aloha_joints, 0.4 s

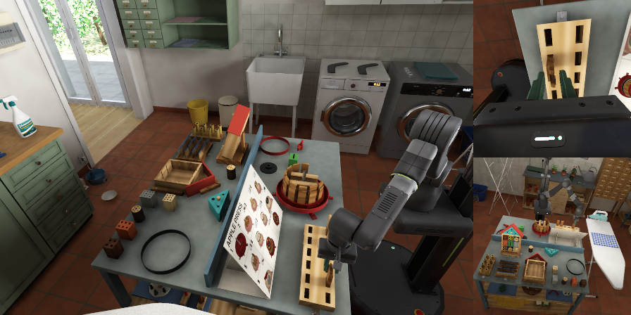R joints -49 50 67 0 62 -32, 499 411 126, 0 0 -100, 99 -14 0, 26. Torso joints 467. Base. Camera 720 960 979, 12 -80 -59, -99 -12 -4
[-0.862, 0.875, 1.175, -0.003, 1.086, -0.563, 0.23, 0.467, 0.000, 0.000, 0.000]

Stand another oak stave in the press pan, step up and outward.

[-0.861, 0.883, 1.175, -0.003, 1.080, -0.572, 0.00, 0.467, 0.000, 0.000, 0.000]
